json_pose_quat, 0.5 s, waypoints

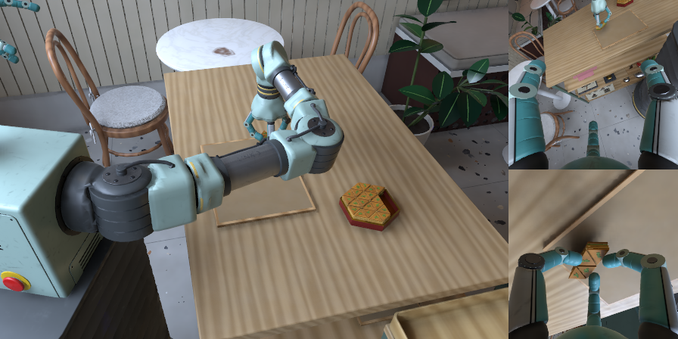R 524 -373 47, 0 0 -100, -72 69 0, 31, tips 0 -26 133, 19 12 132, -18 12 133. L 456 211 324, 24 -78 -58, -92 -38 12, 142, tips 0 82 147, 71 -41 147, -71 -41 147. Base. Camera -375 -493 738, 74 13 -66, 17 -99 0
{"right": {"position": [0.524, -0.373, 0.047], "rotation": [0.000, 0.394, -0.919, -0.001], "gripper": 0.031, "thumb": [0.000, -0.026, 0.133], "index": [0.019, 0.012, 0.132], "middle": [-0.018, 0.012, 0.133]}, "left": {"position": [0.456, 0.211, 0.324], "rotation": [0.298, 0.754, -0.471, 0.348], "gripper": 0.142, "thumb": [0.000, 0.082, 0.147], "index": [0.071, -0.041, 0.147], "middle": [-0.071, -0.041, 0.147]}, "base": [0.000, 0.000, 0.000]}

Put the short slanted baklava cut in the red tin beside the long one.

{"right": {"position": [0.443, -0.524, 0.078], "rotation": [-0.001, 0.308, -0.951, -0.001], "gripper": 0.017, "thumb": [0.000, -0.023, 0.131], "index": [0.019, 0.009, 0.131], "middle": [-0.018, 0.008, 0.131]}, "left": {"position": [0.456, 0.211, 0.325]}}
